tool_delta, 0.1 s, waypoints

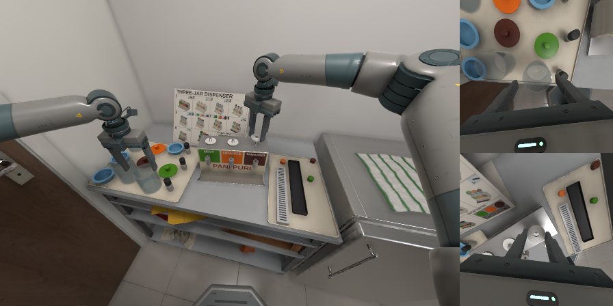R 115 381 528, 0 100 0, 70 0 -71, 46. L -353 450 410, 0 100 0, 100 0 1, 100. Base. Head 2 42. Camera 582, 0 67 74, 100 0 0

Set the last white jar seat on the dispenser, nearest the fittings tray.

R501501506500500500497 L500501500501500500500 B500500500 E498500
